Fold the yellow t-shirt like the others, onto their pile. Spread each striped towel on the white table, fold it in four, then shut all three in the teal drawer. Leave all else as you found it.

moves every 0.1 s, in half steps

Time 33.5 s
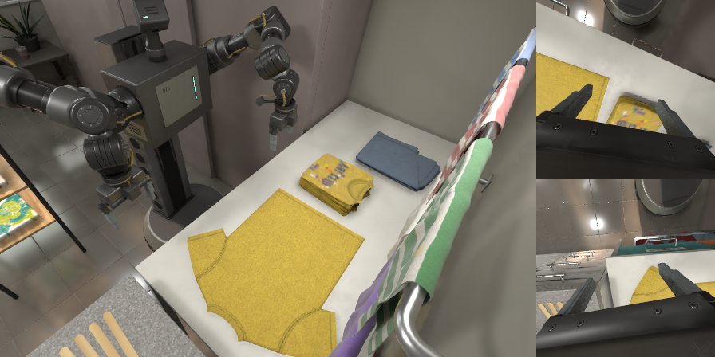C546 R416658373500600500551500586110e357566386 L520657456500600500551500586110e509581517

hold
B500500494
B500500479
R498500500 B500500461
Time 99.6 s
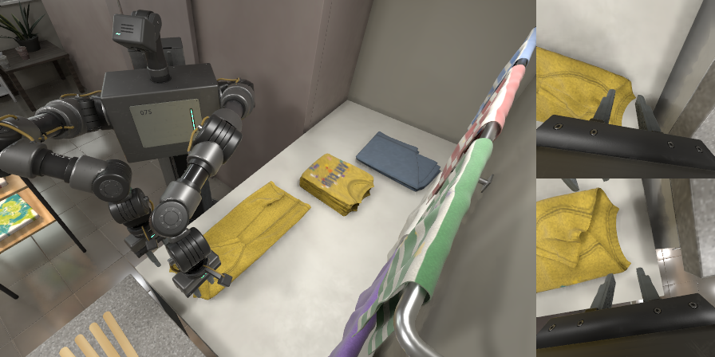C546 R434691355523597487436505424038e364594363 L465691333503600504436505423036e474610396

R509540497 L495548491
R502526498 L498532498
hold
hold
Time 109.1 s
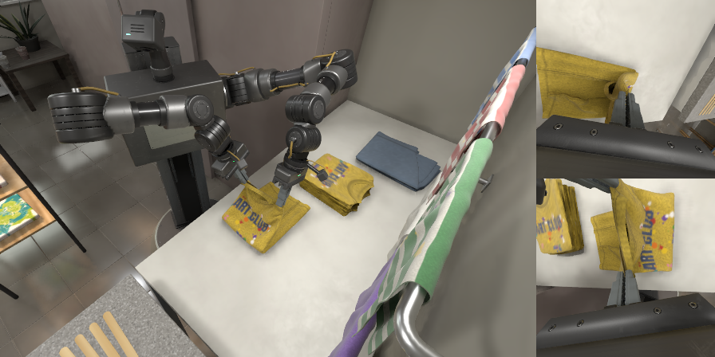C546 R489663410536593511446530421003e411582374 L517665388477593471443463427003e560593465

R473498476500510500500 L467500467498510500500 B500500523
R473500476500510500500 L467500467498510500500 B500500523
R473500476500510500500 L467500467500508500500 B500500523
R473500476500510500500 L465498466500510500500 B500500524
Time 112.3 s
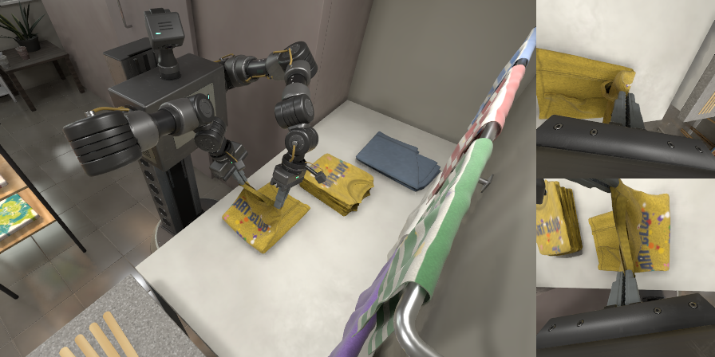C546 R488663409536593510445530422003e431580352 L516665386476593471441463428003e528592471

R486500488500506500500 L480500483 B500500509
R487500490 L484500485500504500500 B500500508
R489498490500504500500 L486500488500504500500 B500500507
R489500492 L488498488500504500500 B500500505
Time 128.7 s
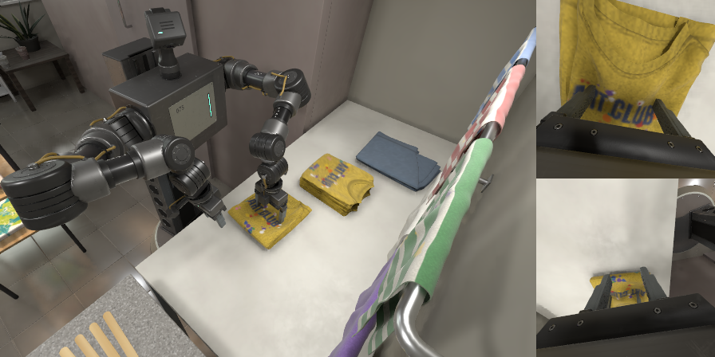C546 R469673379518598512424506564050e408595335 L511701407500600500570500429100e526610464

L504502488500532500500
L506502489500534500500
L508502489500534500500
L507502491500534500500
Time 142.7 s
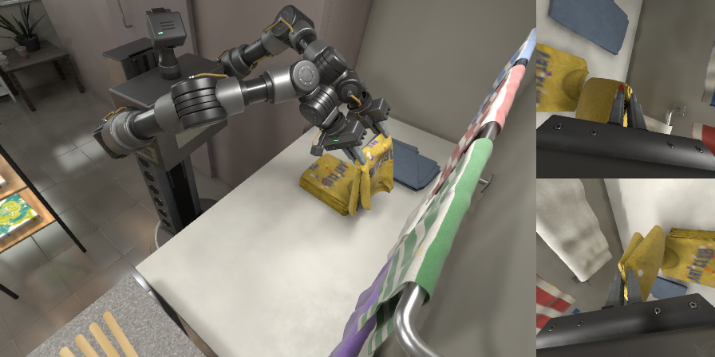C546 R574629399566574487440563550007e468580390 L599628430570571495560437450007e525573489

R558502545497500493500 L558504545497498491500e541516538
R556506545497500493500 L556506545497498493500e541520538
R545506537497500493500 L547508537499498494500e535520534
R534504529497498495500 L534504527e528518526
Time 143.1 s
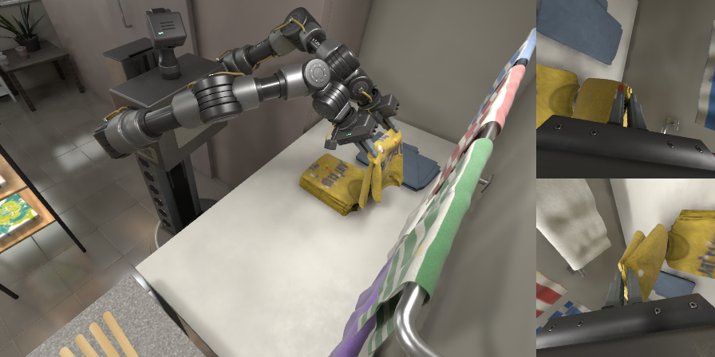C546 R584630408569571486442566549007e476586403 L610630439573568495557434452007e532576497

R518502513 L518500515499500496500
R505500505498500498500
R498498500
hold
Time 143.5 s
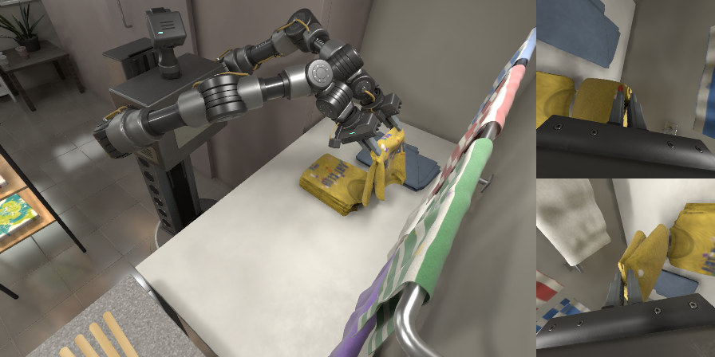C546 R587630410570570485443567548007e478587406 L612630441574566494556433452007e535577499

hold
hold
hold
hold
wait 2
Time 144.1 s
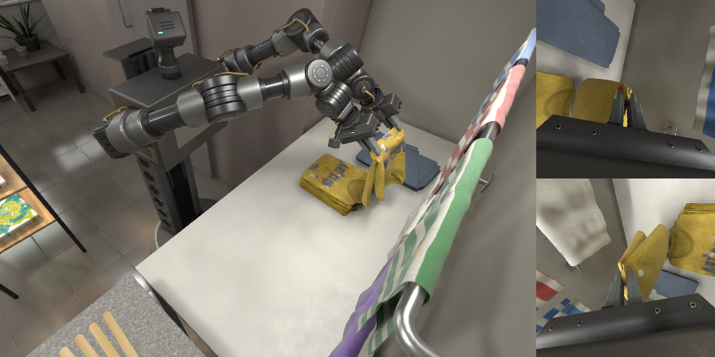C546 R587630410570570485443567548007e478587406 L612630441574566494556433452007e535577499

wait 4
R500506500 L498508500
R498516502502500500500 L498516502502500502500
R495526503 L495526503
R493532505 L495532505
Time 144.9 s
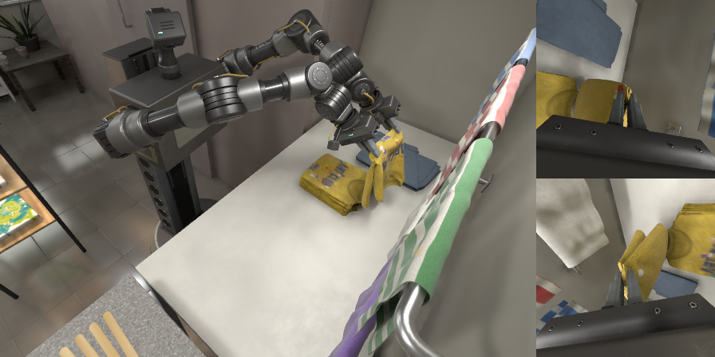C546 R586633410570570486443566548007e478588405 L612633441574567495557434452007e535578499

R491534507502500502500 L491534509502500500500
R486532510 L488532512
R483530516502500502500 L483530516502500502500
R479528517 L479528517
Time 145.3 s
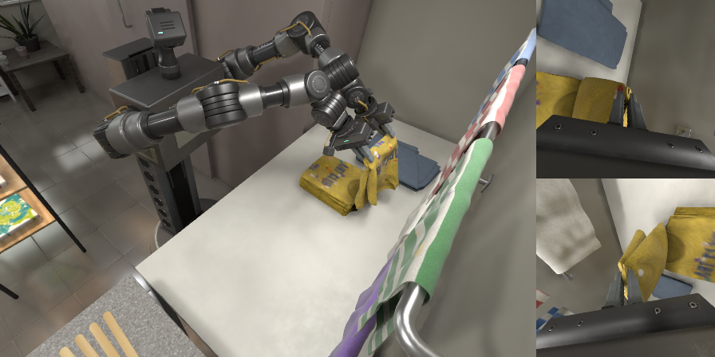C546 R584639412569571487442565549007e478589401 L609639443573568495557435451007e537580502

R477528517502500502500 L479528517502498502500
R477528517502500502500 L479526519502498502500
R477528519504500503500 L477528517502500502500
R479526519504500503500 L479526519504500503500
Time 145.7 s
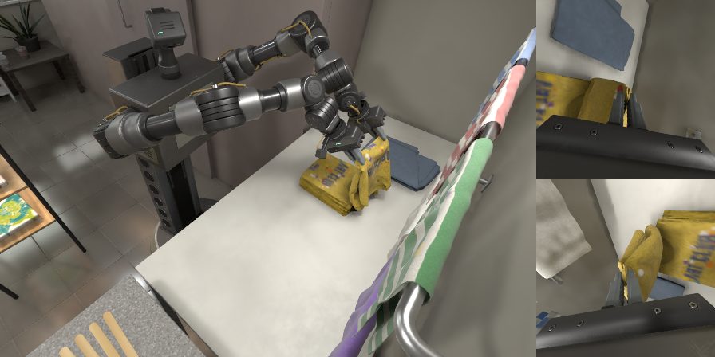C546 R580645415568572488441564550007e477590398 L605645446572569496559436450007e539580505

R477526519503500505500 L479528519503500505500
R477526519 L479526519503500505500
R477526517502500502500 L477526517
R479526519502500502500e499500496 L479526519504500503500e501498508
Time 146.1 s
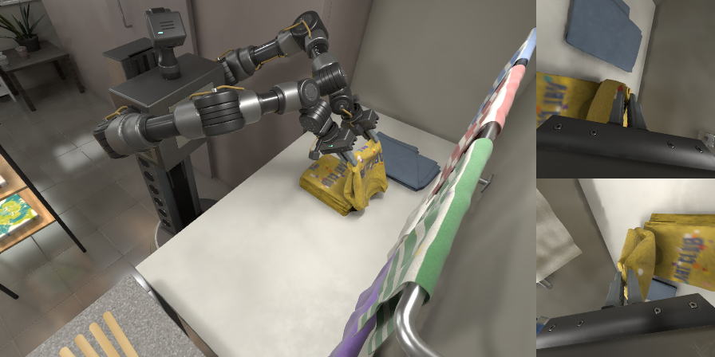C546 R575650419566574489440561551007e477591396 L601650450571571498560438449007e540581507

R479526519503500505500 L479526519
R477526519503500505500 L479526519503500505500
R477526519503500505500 L477526519
R477524517 L477524519503500505500
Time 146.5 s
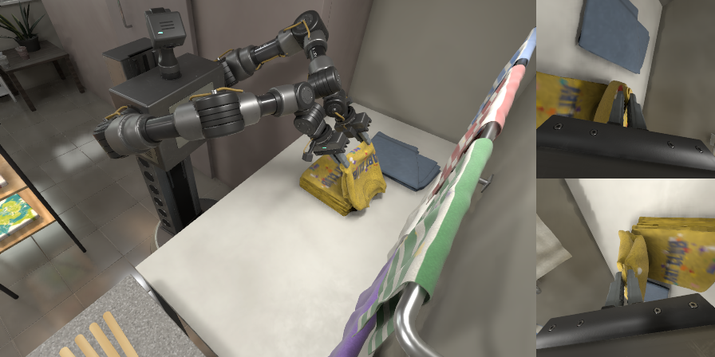C546 R571655423564576490438559552007e477592395 L597655454569573499562441448007e541581509

R482520515502500502500 L482520515
R484514512502498502500 L486514512
L493508507
hold
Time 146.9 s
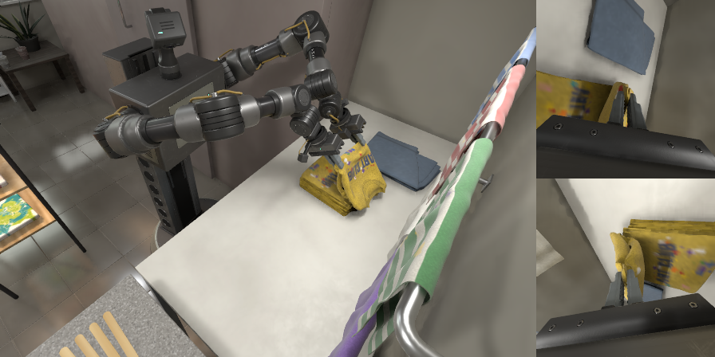C546 R568659425563577492437557552007e477593394 L594658456568573500562442447007e542582510

R500500500
hold
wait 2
R493504503 L493504503502500502500
R489510508502502500500 L489512508
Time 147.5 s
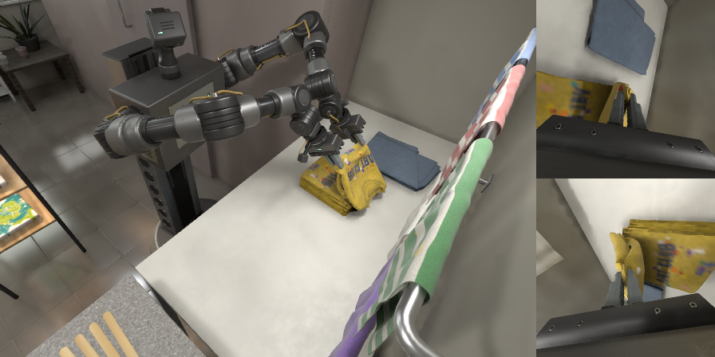C546 R568659425563577492437557552007e477593394 L594659456568574500562443447007e542582510

R482520515504502503500 L482520513502500502500
R477526519503500505500 L477526519504500503500
R473528520 L475528520
R473528520503500505500 L475530520503498505500
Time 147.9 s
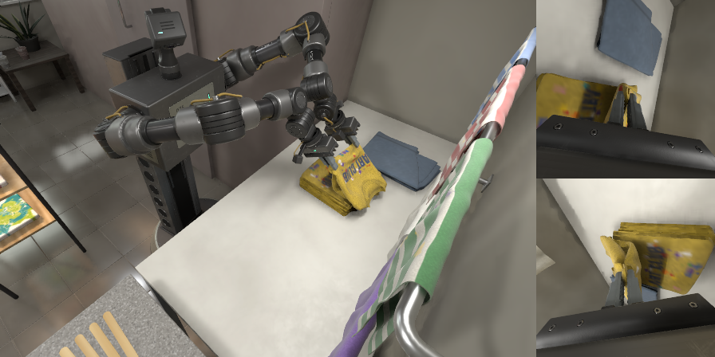C546 R564663428561579493436555554007e478594393 L590663459566575501563445446007e543583511

R473528520 L473530520503498505500
R475530520503500505500e502506500 L473530520503500505500
R473530520503500505500 L475530520504500503500
R473530520503500505500 L475530520503500505500e500502498
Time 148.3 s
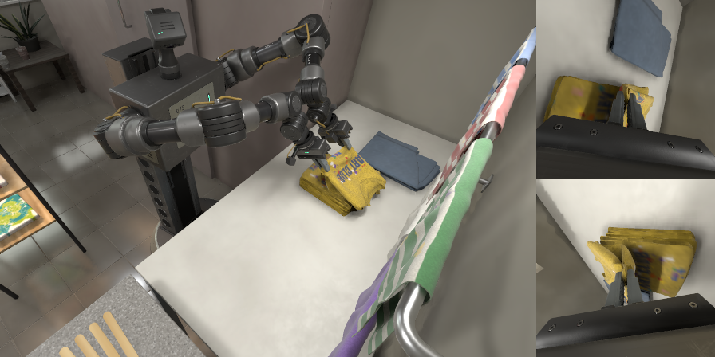C546 R559669432559580494435552555007e478596393 L584669463564577503565447445007e544585512

R475530520503500505500 L475530520505500505500e495494493
R475532518503498505500 L475530518505500505500e492488489
R473530518505500505500 L475530520503500505500e493494491
R473530518505500505500 L473530520503500505500
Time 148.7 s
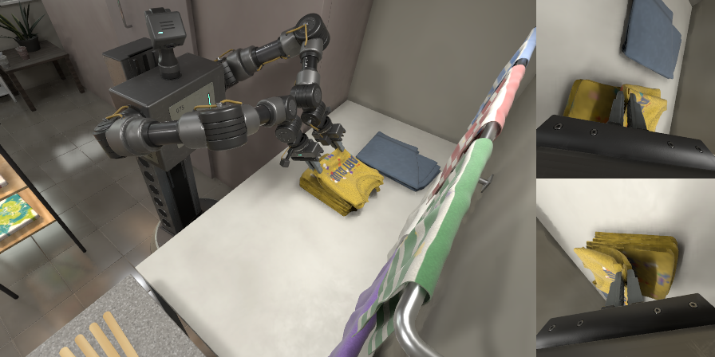C546 R554675436557582497433549556007e479598393 L580675467562578505567451444007e543584510

R473530520505500505500 L473532520505500505500
R475532520503500505500 L477532519505500505500
R477532519503500505500 L479534517505500505500
R480534515503500505500 L479534517503500505500
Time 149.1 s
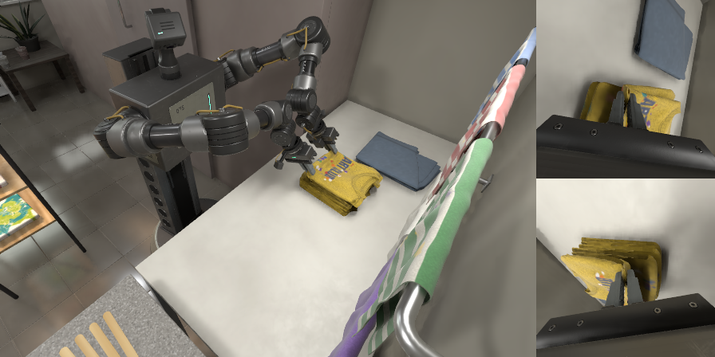C546 R549682440555584499432545558007e481602393 L575681471560580507568455442007e544586509

R484528512 L484530514
R489522508 L489522508
R493512505
L496506501502500502500
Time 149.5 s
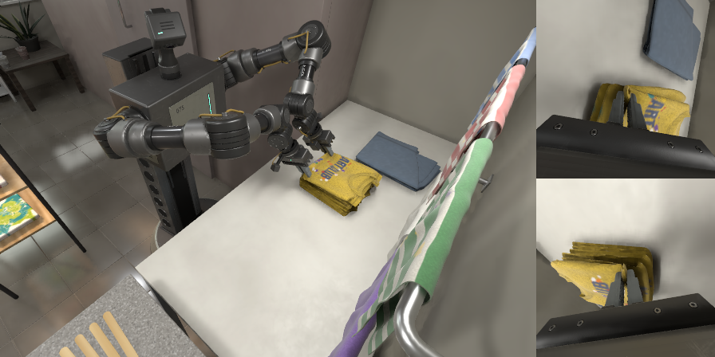C546 R547686442554584499432544558007e481605393 L573685472559580507568455442008e545588509

hold
hold
R500502500
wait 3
R500500502500500502510 L500502502500500502503
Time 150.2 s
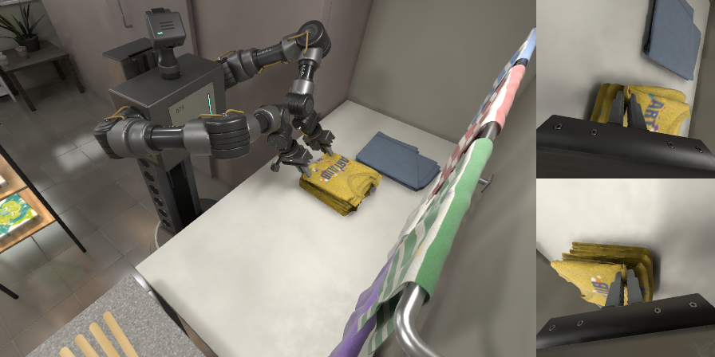C546 R547686442554584499432544558007e481605393 L572685472559580508568456442008e545588508

R498496502500500502514 L497498504500500502513
R495492503 L495496505
R493492507502500500511 L493494505502500500518
R491490509 L491490507
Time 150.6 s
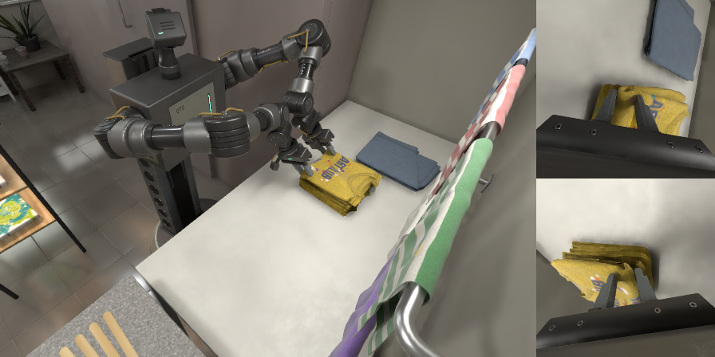C546 R546685443553585500431544558032e481604393 L571685473558581508569456442032e545588509

R488490510 L486490510500500500503
R486486512500500500503 L486484514
R484480514498500500506e496476512 L483480516500500500503
R484468512e492468511 L484470512500500500500
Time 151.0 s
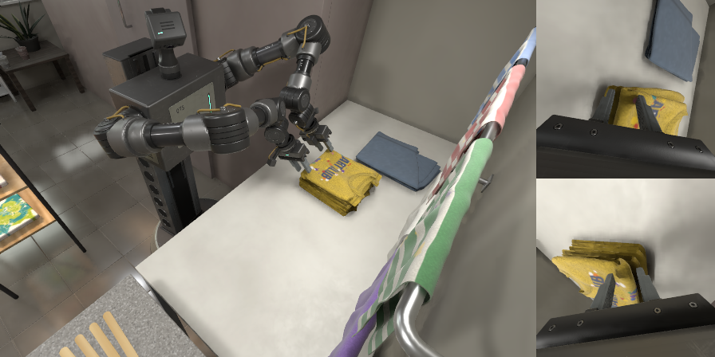C546 R543682445554584499431544558038e481601394 L569682476559581508568456442038e544585511

R485458508498500500500e489464508 L485458504498500502500
R488450496498502502500e485462504 L489450494496502501500
R490448484496502501500 L490448484494504501500
R489448476494502501500 L489450478494504501500
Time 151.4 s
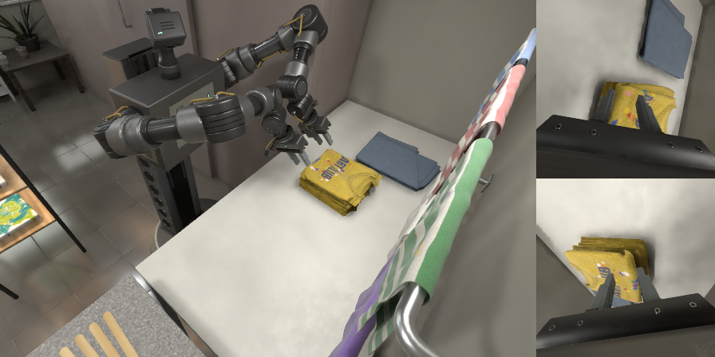C546 R541672444553585497432545558038e478594395 L566672474558581504568454442038e541579515

R488448472494502501500 L488450472494502501500
R487452468494502501500 L487450468494502501500e477466507
R487454468494502501500 L487452468494502501500e477468505
R487456466494504501500 L487456466494504501500e479472503
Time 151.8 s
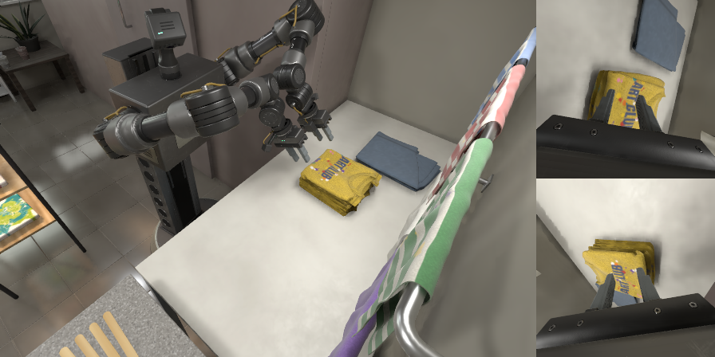C546 R538663437553585493432547557038e474587392 L564663468558582500567453443038e537573517

R487458464494504501500 L487458464494504501500e482478501
R490462460492504501500 L488462460493504503500e482480497
R488464458492504501500e471462492 L488462458491502503500
R489470464494502501500e472460498 L490470462494502501500
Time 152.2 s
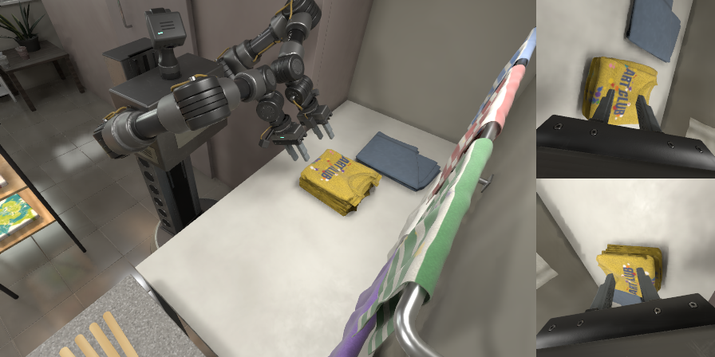C546 R536655430552584487434549556038e469581390 L562655461556583495567451444038e533568516

R492478473496502501500e476466498 L492480473496502499500
R496488485e486482500 L496488485498502500500
hold
hold
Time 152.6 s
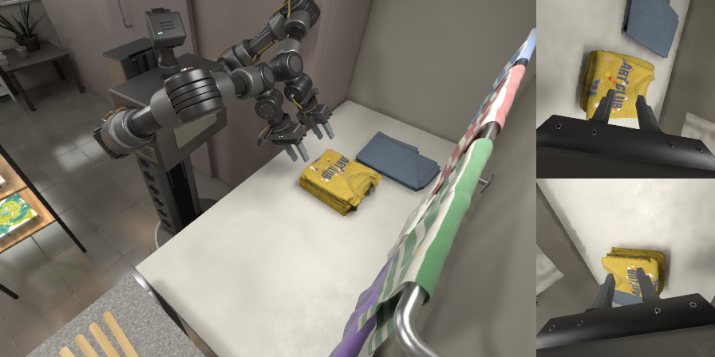C546 R535653427552585486434550556038e466576390 L561653458556582493566450444038e531567515

hold
hold
R500496500 L498496500
R500482500e500482500 L500482500e502484500
R500464500e500464500 L500464500e502466500
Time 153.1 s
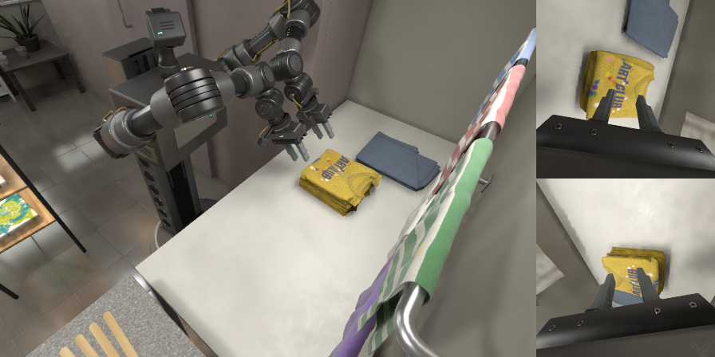C546 R536652427551585486434550556038e465575390 L561652458556582493566450444038e531566515

R498448500e498450500 L500450500e500452502
R498444500e496450501 L498444500e497450504
R500448500e498452502 L498448500e497452504
R500456500e500456500 L500454500e500456500
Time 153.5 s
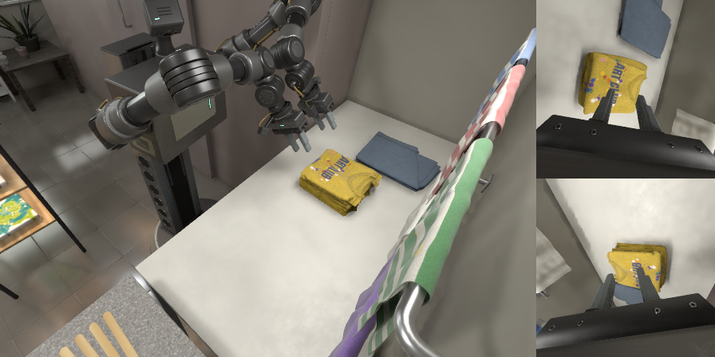C546 R535642427552584486434550556038e465566390 L561642458556582493566450444038e531557516

R500466500e504460499 L500466500e505460497
R500480500e506474499 L502480500e505472495
hold
L500500500
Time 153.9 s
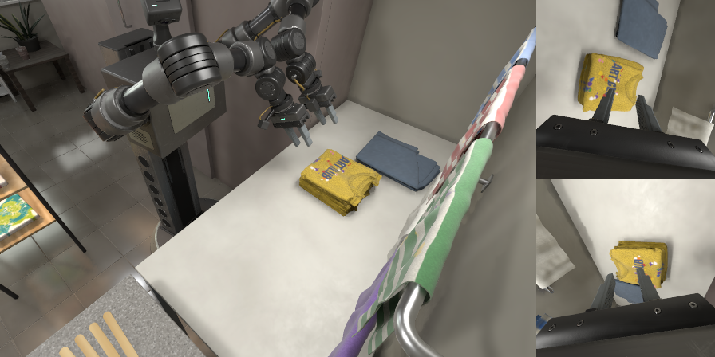C546 R535637427552585486434550556038e466560390 L561637458556582493566450444038e532551515

R500500500
hold
hold
B500500496
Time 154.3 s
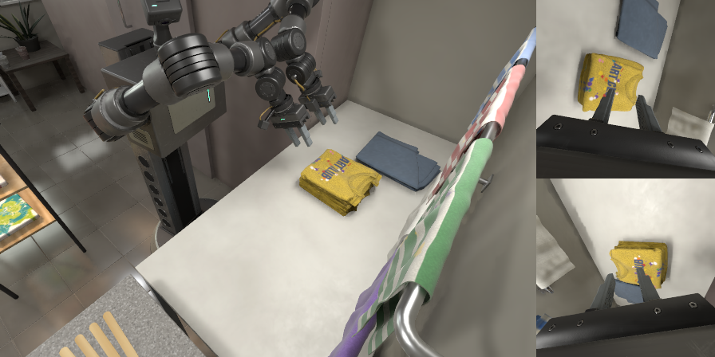C546 R535637427552585486434550556038e466560390 L561637458556582493566450444038e532551515

B500500483
B500500467
R497500495 L497500493 B500500459
B500500464
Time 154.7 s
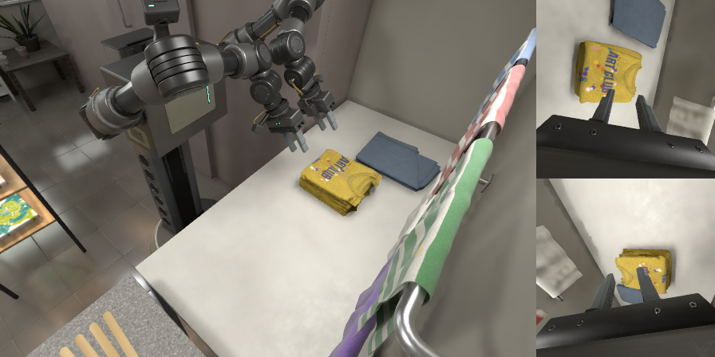C546 R531637418550585482438550561038e458560386 L559637447555582488562450439038e534551506

B500500480
R503498505 L501500506
L504500511
R503500507
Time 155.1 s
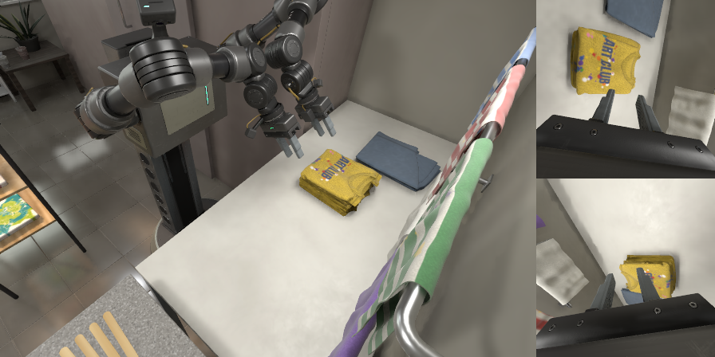C546 R528637414550585480440550563038e454560385 L557637441555582487559450437038e534551501

hold
hold
hold
hold
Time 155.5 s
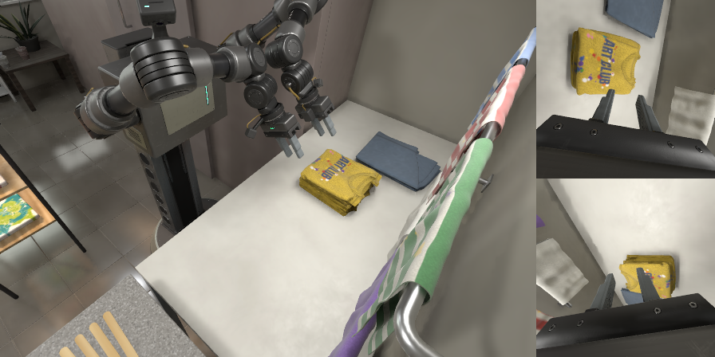C546 R528637413550584480440550563038e455560385 L557637441555582487559450437038e534551502

L502500502
hold
hold
R506496487497500495503 L507496491495502495503
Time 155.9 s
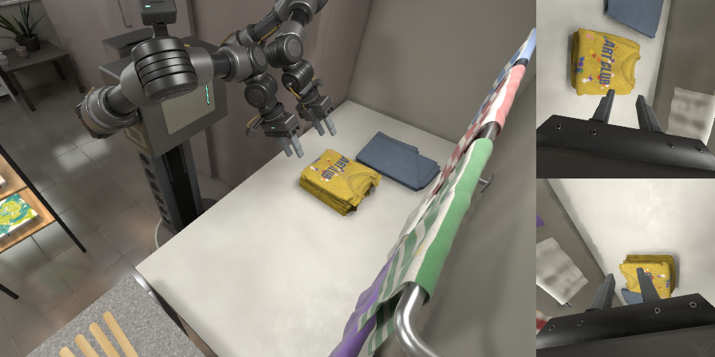C546 R528637414550585480440550563038e455560385 L557637442555582487559450437038e534551502

R514492476490500488500 L518492485489502490500
R526488461485500482500 L534488475482504483500
R534484450480498475500 L544484466477504478500
R537480441478498472500 L550482461473506476500
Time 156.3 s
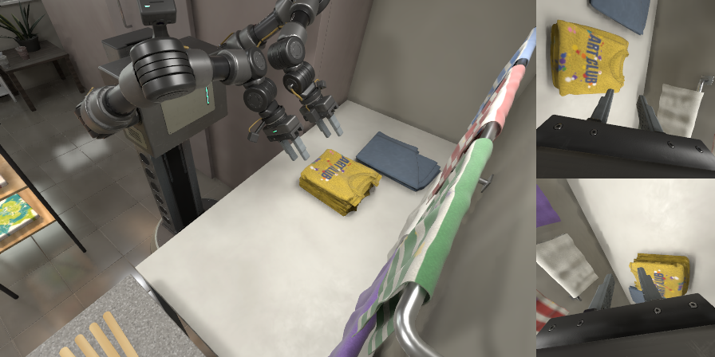C546 R533635407559576473446561558041e454561384 L563635437562575477553438441041e536553502

R535480439476498472500 L548480461473506476500
R535480439476500472500 L548480461471506475500
R535480443476500472500e499506492 L548478461471506475500e516518500
R535478443476498470500e500508490 L548480461471506475500
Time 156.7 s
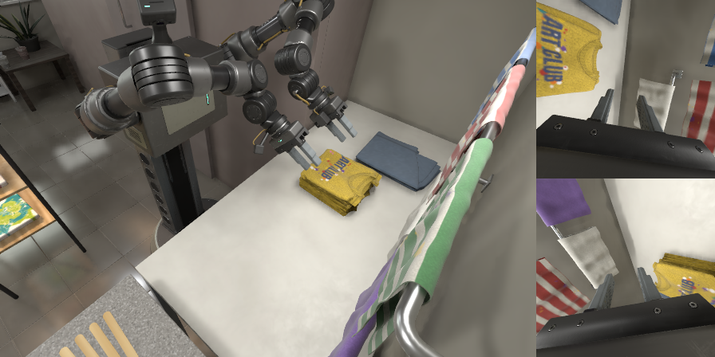C546 R540631395572559463459579546041e454562381 L572631429572558462539421453041e540557503

R535478445476498470500 L548478463473506476500
R533478442478498470500 L546478462473506476500e534542505
R535478443478500472500 L546478462474506474500e543556510
R535478443476500472500 L546480464474506474500e542558514
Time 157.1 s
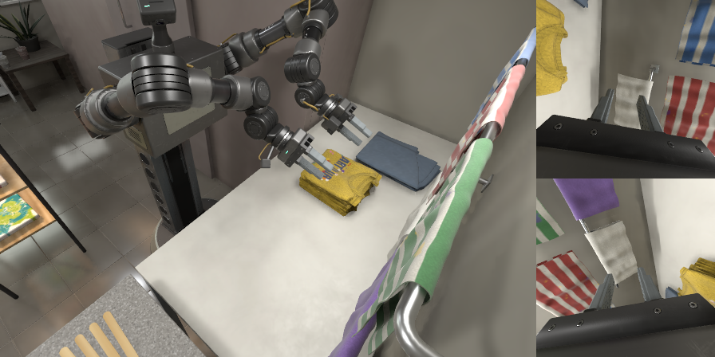C546 R547627384582538456475591533041e454565378 L582627422578538451523409466041e545564504

R534478446476498472500 L546480464471506475500e536552517
R533476444476498470500 L546478464471506475500e537554526
R530478446478498472500 L542478464471508475500e538556532
R531478444476498472500 L544478464474506474500e526542526
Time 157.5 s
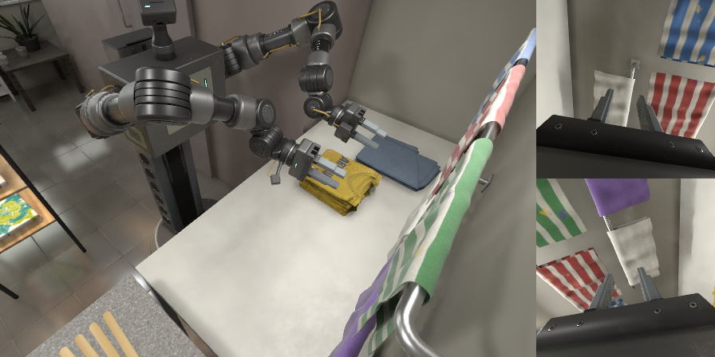C546 R553623374587515453493598518041e454570374 L590623415581515443507402483041e552575507

R532476446476498472500e502516488 L545478468473506476500e504512499
R530478448478498472500e505518493 L543476468473506476500e489490468
R526478447478498472503e514516504 L537474467473508476503e492506458
R522480451480498475500e521510519 L531476466475508478500e509542467
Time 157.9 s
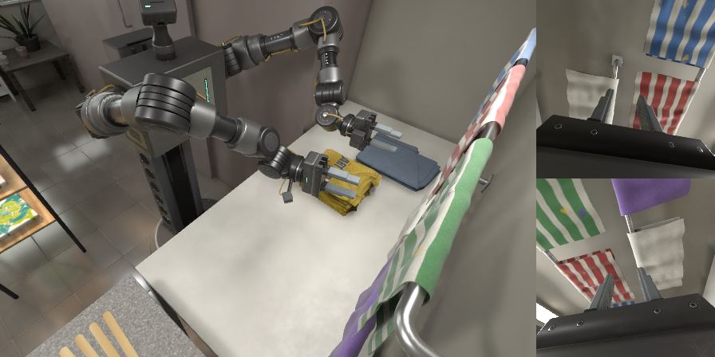C546 R560619363588491453511599502041e456573373 L599619408579492440490400500041e553577504

R524482461483498479500e518524503 L530480474479506481500e520566477
R527484470485498480500e507554467 L533482481481506481500e518572476
R523486467485498480500e499590439 L531482480481506481500e511566467
R517484456483498479500e502606444 L528482472479506479500e504566458
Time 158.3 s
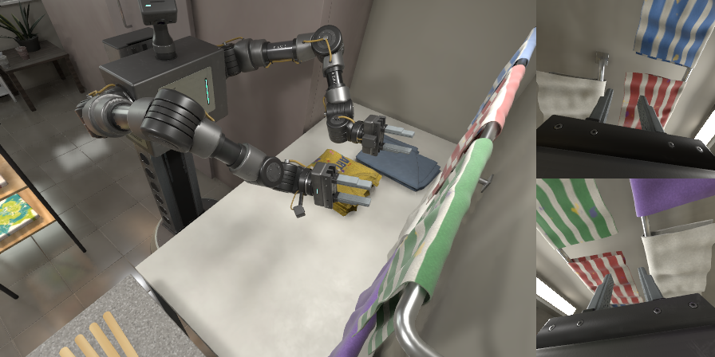C546 R565615357586474455525597492044e458583368 L606616405576475440479403514044e556590500

R515482454483498479500e509596467 L525482469481506479500e500562458
R515484466483498481500e516578488 L522484477482506483500e497556465
R513488482486498484500e514556498 L516486488486504488500e498544473
R509492495e510532501 L509492495491502493500
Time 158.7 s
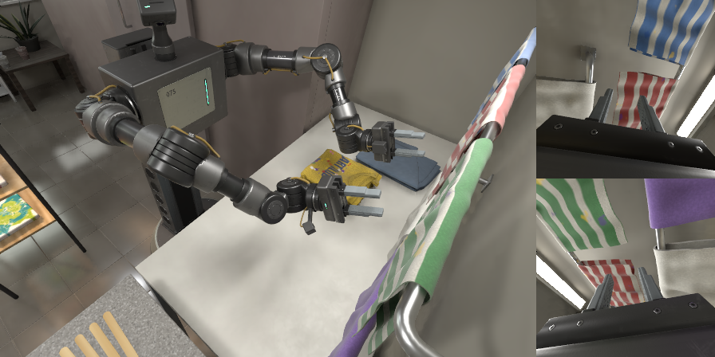C546 R568613349582460459536591482044e459598364 L611613400571460441469408526044e557601493

hold
hold
hold
R510496501 L505496497
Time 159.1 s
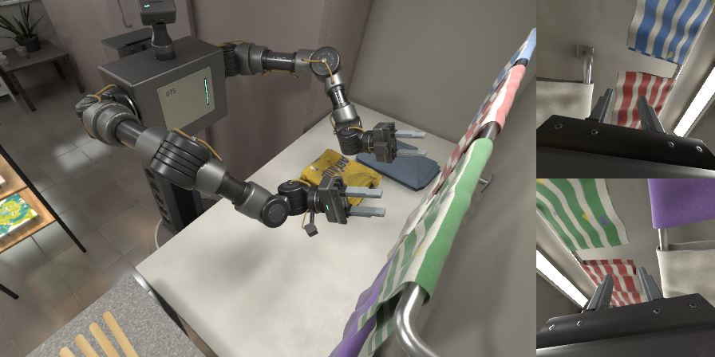C546 R568612348581458460538591482044e460600364 L611612400570458442468409527044e556602492

R520490501500502500497e504514501 L513494492500500500497e503514505
R532482501e508526503 L520492485e503524505
R540478500500502500500e511534506 L527492482e505530505
R547474499500502500500e516536515 L529490480e504532501
